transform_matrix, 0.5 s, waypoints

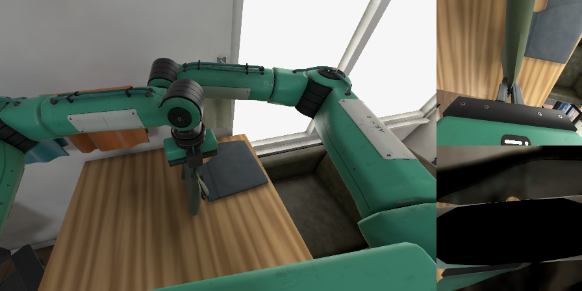R 613 59 1069, 34 2 -94, 19 -98 4, 11. L 407 10 1069, 0 0 -100, 18 -98 0, 8. Base. Head -9 46. Camera 136 -12 1445, 69 -10 -72, -15 -99 0
right matrix: 0.922 0.188 0.339 0.613 0.192 -0.981 0.024 0.059 0.337 0.043 -0.940 1.069; gripper: 0.011
left matrix: 0.984 0.179 0.001 0.407 0.179 -0.984 0.002 0.010 0.002 -0.002 -1.000 1.069; gripper: 0.008
base: 0.000 0.000 0.000
head: -0.149 0.799

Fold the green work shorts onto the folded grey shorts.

right matrix: 0.906 0.186 0.381 0.616 0.189 -0.982 0.030 0.058 0.379 0.045 -0.924 1.064; gripper: 0.007
left matrix: 0.981 0.179 0.079 0.410 0.179 -0.984 0.012 0.011 0.080 0.002 -0.997 1.064; gripper: 0.004
head: -0.148 0.799
